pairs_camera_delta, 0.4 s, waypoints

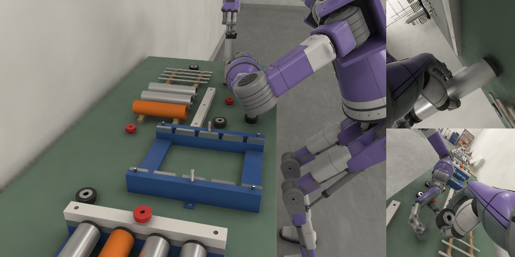R 154 -390 1304, -3 93 35, -22 34 -92, 40, tips 16 19 124, 24 74 125, 7 75 126, -10 43 55. L 156 -278 1341, -54 -29 79, -84 17 -51, 42, tips 15 -18 124, 22 -74 125, 4 -74 125, -12 -75 121. Base. Camera 1345, 1 -86 -51

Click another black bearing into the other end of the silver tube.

R: position x=+0 y=+7 z=+3 rotation rx=+0.2 ry=-0.2 rz=+0.4 grip=-15 thumb thumb_x=+2 thumb_y=+21 thumb_z=-5 index index_x=-1 index_y=-10 index_z=-2 middle middle_x=+0 middle_y=-10 middle_z=-3 ring ring_x=+0 ring_y=+0 ring_z=+0 | L: position x=+0 y=+0 z=+0 grip=-15 thumb thumb_x=-1 thumb_y=-23 thumb_z=-5 index index_x=+0 index_y=+13 index_z=-3 middle middle_x=+1 middle_y=+8 middle_z=-2 ring ring_x=+0 ring_y=+3 ring_z=-1 | base forward=+0 left=+0 turn_left=+0.0
